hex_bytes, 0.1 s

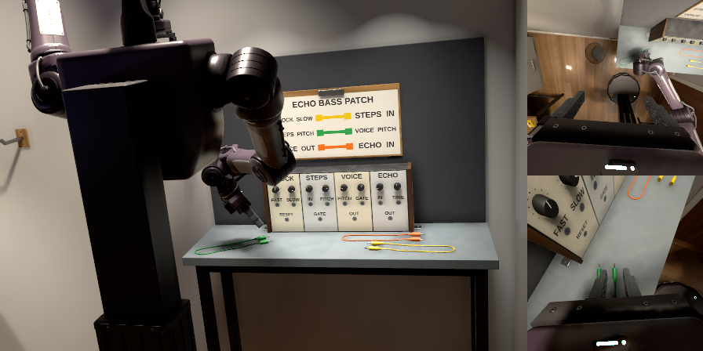R -78 561 1657, 54 83 12, 23 -1 -97, 28. L -316 61 1647, 0 100 0, 96 0 -26, 110. Base. Camera 640, -3 24 97, 99 10 0

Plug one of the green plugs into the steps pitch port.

7D47F982A7EE802821BF08017FB801800800800000800800800
